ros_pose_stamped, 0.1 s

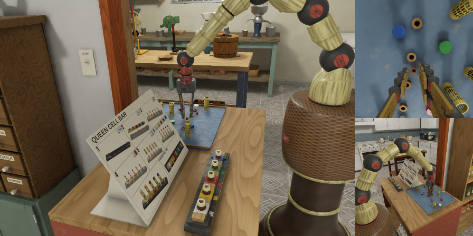R 656 -161 44, 0 0 -100, 99 -16 0, 24. Base. Camera 750 1093 595, -3 -91 -42, -100 5 -4
pose: {position: {x: 0.6556, y: -0.1608, z: 0.0441}, orientation: {x: -0.760, y: -0.650, z: 0.001, w: 0.002}}
gripper: {position: 0.0241}
base: {forward: 0.0000, left: 0.0000, turn_left: 0.000}

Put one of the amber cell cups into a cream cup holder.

pose: {position: {x: 0.6561, y: -0.1611, z: 0.0371}, orientation: {x: -0.760, y: -0.650, z: 0.001, w: 0.002}}
gripper: {position: 0.0082}
